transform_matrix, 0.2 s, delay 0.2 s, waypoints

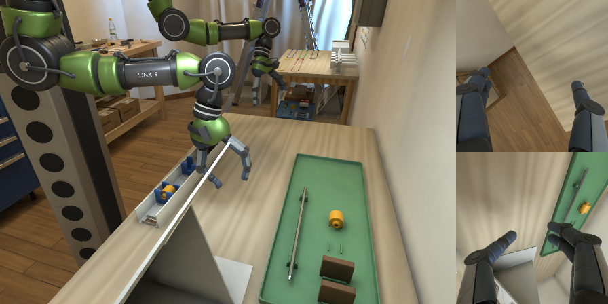R 361 -290 92, 36 -30 -88, 90 -13 41, 50, tips 0 -34 146, 12 33 147, -12 33 146. L 562 232 104, 29 -9 -95, -84 -49 -22, 126, tips 0 75 145, 12 -74 147, -12 -74 147. Base. Camera 324 -798 454, 6 86 -50, 100 -8 -2
right matrix: 0.239 0.903 0.358 0.361 0.945 -0.131 -0.299 -0.290 -0.222 0.410 -0.885 0.092; gripper: 0.050; thumb: 0.000 -0.034 0.146; index: 0.012 0.033 0.147; middle: -0.012 0.033 0.146
left matrix: 0.449 -0.844 0.295 0.562 -0.866 -0.492 -0.089 0.232 0.220 -0.215 -0.951 0.104; gripper: 0.126; thumb: 0.000 0.075 0.145; index: 0.012 -0.074 0.147; middle: -0.012 -0.074 0.147
base: 0.000 0.000 0.000

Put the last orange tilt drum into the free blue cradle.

right matrix: 0.688 0.641 0.339 0.445 0.725 -0.628 -0.284 -0.318 0.031 0.441 -0.897 0.095; thumb: 0.000 -0.034 0.145
left matrix: 0.449 -0.844 0.295 0.563 -0.866 -0.492 -0.089 0.232 0.220 -0.216 -0.951 0.105
